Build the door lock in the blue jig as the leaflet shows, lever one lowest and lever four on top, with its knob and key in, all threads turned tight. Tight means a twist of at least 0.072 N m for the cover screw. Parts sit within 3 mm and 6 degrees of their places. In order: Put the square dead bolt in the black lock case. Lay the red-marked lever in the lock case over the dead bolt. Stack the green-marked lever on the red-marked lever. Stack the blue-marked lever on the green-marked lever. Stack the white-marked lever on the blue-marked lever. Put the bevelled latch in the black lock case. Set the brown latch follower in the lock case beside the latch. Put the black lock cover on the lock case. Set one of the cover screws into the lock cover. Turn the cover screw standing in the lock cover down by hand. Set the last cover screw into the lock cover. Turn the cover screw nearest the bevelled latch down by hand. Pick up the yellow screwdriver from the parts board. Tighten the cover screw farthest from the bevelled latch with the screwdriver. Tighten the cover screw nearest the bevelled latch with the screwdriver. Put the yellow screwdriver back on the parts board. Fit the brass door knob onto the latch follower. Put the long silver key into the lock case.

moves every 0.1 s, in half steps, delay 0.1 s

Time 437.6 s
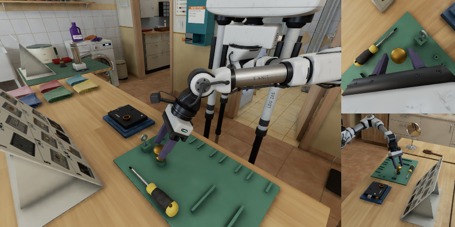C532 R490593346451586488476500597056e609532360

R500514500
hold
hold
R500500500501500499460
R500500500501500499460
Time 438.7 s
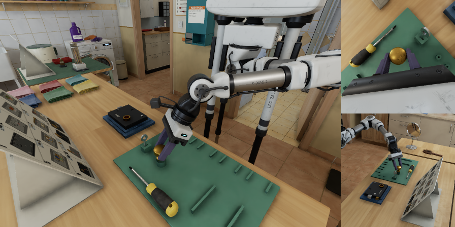C532 R491595346451587489476499597043e609533359

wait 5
R500484500
R500464500
R497444503
R493434510
R478426532e484494496
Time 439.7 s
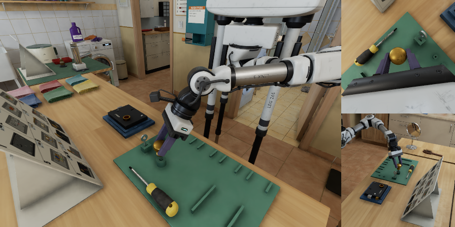C532 R490587346451586488476499597043e609529361

R463424553e466498489
R449438571e447504483
R441456582e435488487
R437474589501498501500e425494486
R436482591e416500486
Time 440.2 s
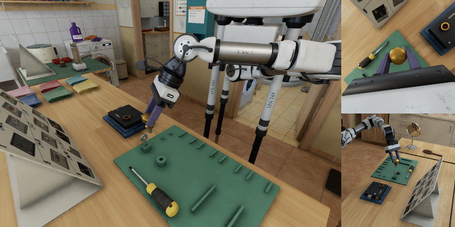C532 R478572363452587488476499597043e595527357

R436490591e414496492
R437496586e412496496
R444500579e415510496
R449504573e422508500
R455508565e432498507
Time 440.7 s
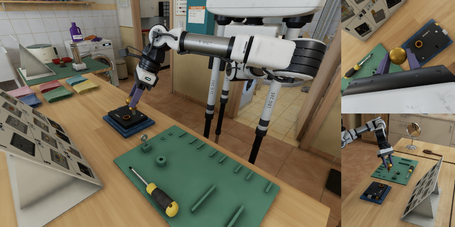C532 R463570385451587489475499597043e572528356

R460512556
R467518546
R473524537
R479532530
R485536522
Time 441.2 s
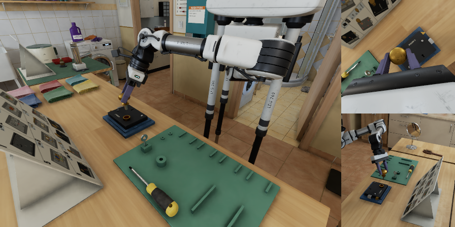C532 R453575398451587489475499597043e559528358

R492536512
R497530506500500503500
R501518501
hold
R500500500
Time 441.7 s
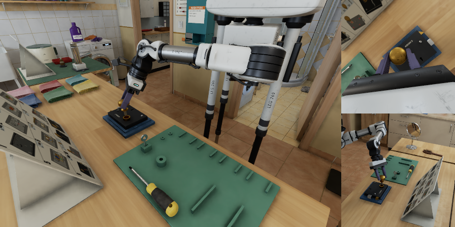C532 R452582400450586489475499597043e557530358

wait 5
R503498500
R506502500501502501500
R504506501
R501510501
R499512501
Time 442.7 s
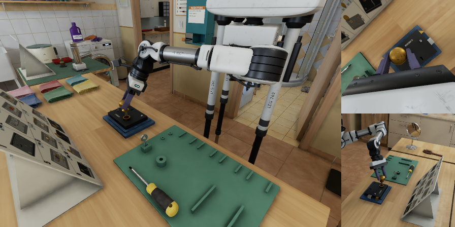C532 R453583400450586490476498597043e558531357

R500512500
R500512500
R500510500
R500510500
R500510500
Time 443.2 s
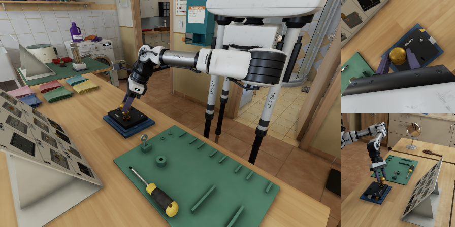C532 R452587400450586490476498597043e558532357

R500512500
R500512500
R500512500
R500510500
R500510500
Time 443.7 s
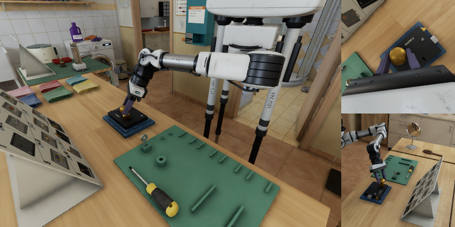C532 R453590400450586490476498597043e558534357

R500508500
R500506500
hold
hold
R500502500500500500513
hold
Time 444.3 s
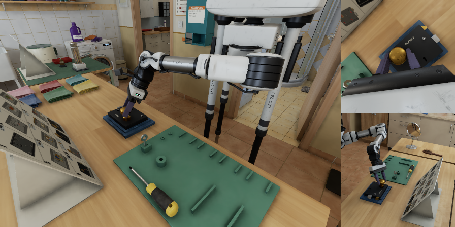C532 R453591400450586490476498597043e557534356

hold
hold
hold
hold
R500480500500500500491
R501462499
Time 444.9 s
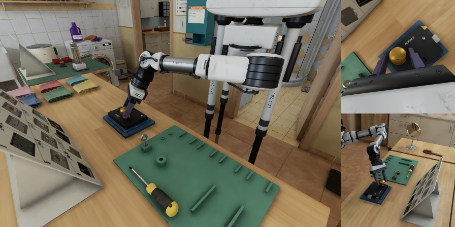C532 R453591400450586490476498597056e558534357

R505450491500496500500
R515452478500490500500
R533462445500478500500
R550478415499468499500
R558490401500464497500
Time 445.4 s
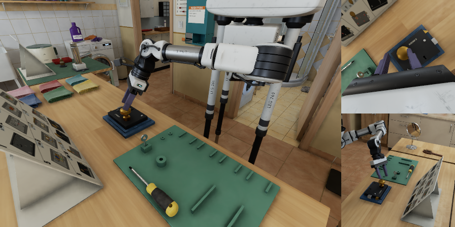C532 R457580392451586484466498594047e567528357

R556496404499464499500
R550502413500468500500
R545504424500472500500
R540508435499476499500
R533510445499480499500
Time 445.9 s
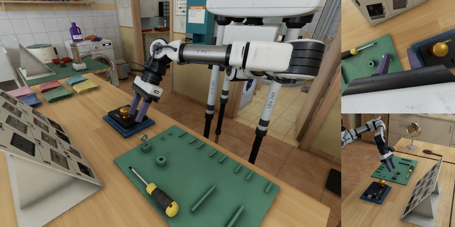C532 R471580369459586471440498580047e581527356

R525512460499484499500
R518514470500488500500
R511520483500492500500
R505522491500494500500
R503516497
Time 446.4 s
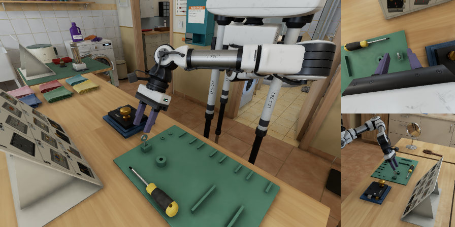C532 R476584361463586466431499573047e585529356

hold
R500500500
hold
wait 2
R501508501500500500475
R500516503500502500500
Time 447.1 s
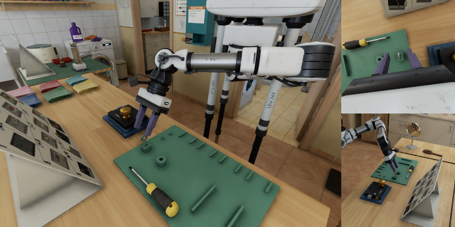C532 R476585361463586466431499572047e585529356

R500522503
R500524500
R500526500
R500524500
R499522499
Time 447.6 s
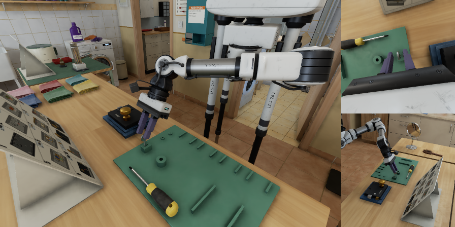C532 R476591361463586466432499573022e584532355

R500520500
R500512500
hold
hold
R500500500500500500478
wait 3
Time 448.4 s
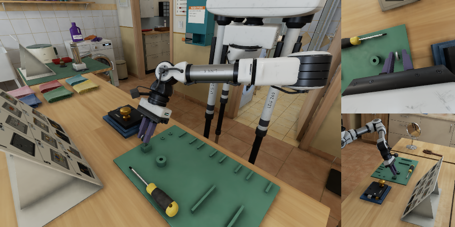C532 R476595361463586466432499573022e584533354

hold
hold
hold
hold
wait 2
R500482500
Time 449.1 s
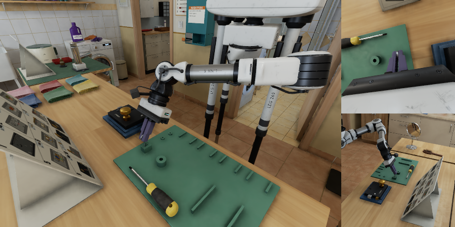C532 R476595361463586466431499573004e584533354

R499462501
R499440504
R496428513e496486504
R487420537e477494501
R476420566e452486504
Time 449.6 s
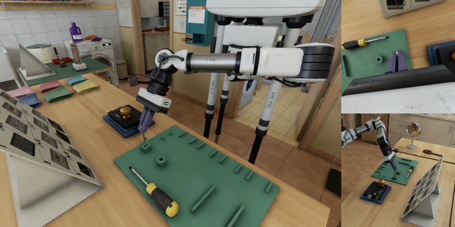C532 R475582363463586466431499573004e583529355

R467436590e424494505
R460456603500498500500e410490511
R456476610e404482519
R457488611e396500519
R460498606e399510522
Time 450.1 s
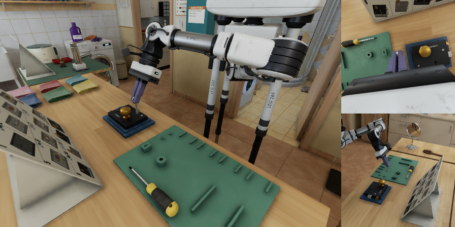C532 R466569388463586465431499572004e560527358

R463506597e409502529
R467512587
R471518577
R476528563501500501500
R480534550
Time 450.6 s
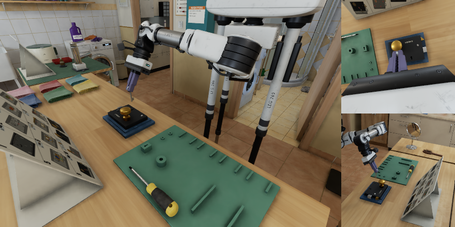C532 R457572411463586465431499572004e540526366

R485542539
R489548529
R493548516
R496538507
R500522503
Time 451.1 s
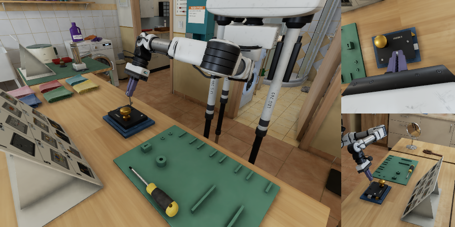C532 R454583419463586466431499572004e533530369

R501508501499500501500
hold
R500500500500500500500
hold
hold
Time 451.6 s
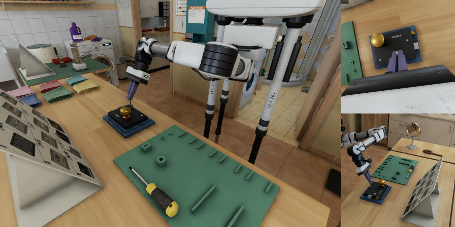C532 R454585419462586466431499572004e533531369

hold
R501498499
R500498497
R500502497
R500508500
R500510500
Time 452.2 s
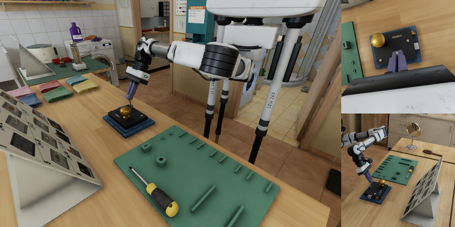C532 R454585418463586466431499572004e533531368

R500510500
R500510500
hold
R500504500
R499504499
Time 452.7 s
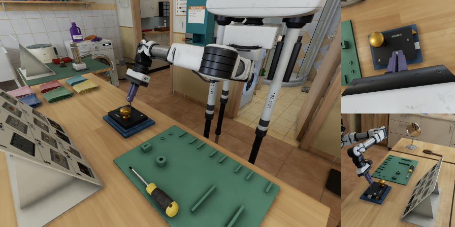C532 R454587419463586466431499572004e532532368

R499508499
R499510499
R500512500
R500512500
R500512500
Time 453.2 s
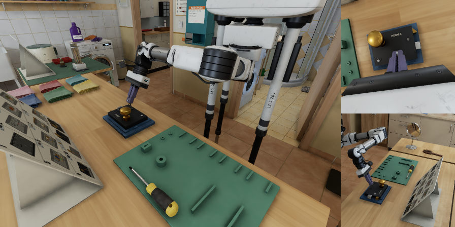C532 R454590418463586466431499572004e532533368

R500512500
R500510500
R500508500
R500506500
hold
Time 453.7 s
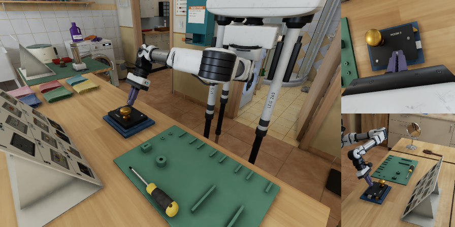C532 R454592418463586466431499572004e532534368

hold
R500500500
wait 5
R500500503
hold
hold
R501500501
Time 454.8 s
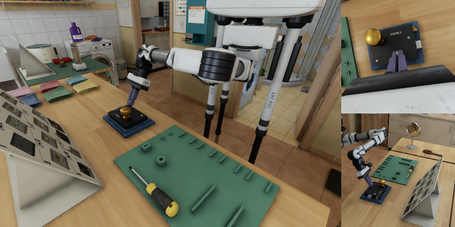C532 R454592419463586465431499572004e532534368

hold
hold
R500502503500500500512
hold
hold
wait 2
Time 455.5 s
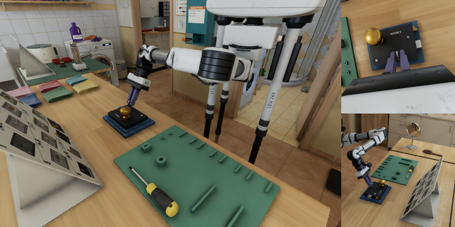C532 R454592419462586465431499572016e531534368

hold
hold
R500484500
R501468499
R501456499
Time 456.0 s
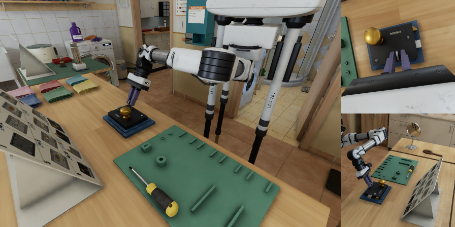C532 R454590419462586465431499572016e532532368

R501450499
R510440501
R521432504
R538442506
R550460506
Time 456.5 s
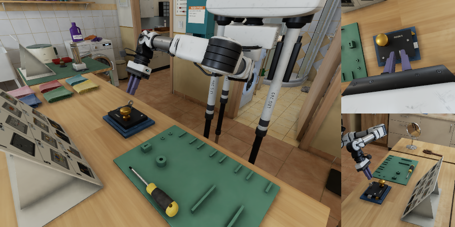C532 R457575419462586465431499572016e536525368

R548478505
R541488506
R531496505
R521500504
R511500503
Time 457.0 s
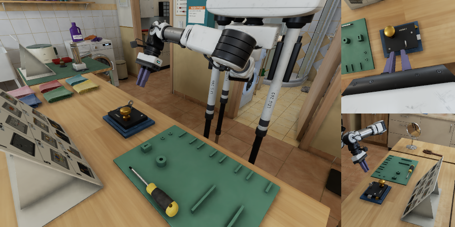C532 R468571421462586465431499572016e542523367

R504500501
hold
hold
hold
hold
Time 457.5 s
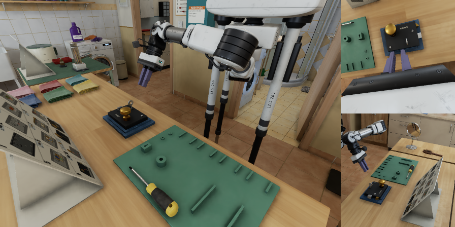C532 R469571421463586465431499572016e542523367

hold
hold
hold
hold
hold
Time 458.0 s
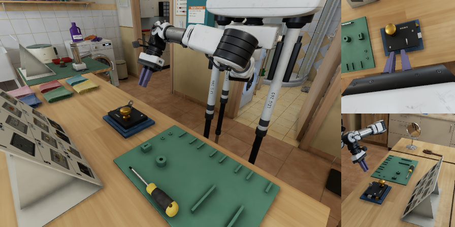C532 R469571421463586465431499572016e542523367

done
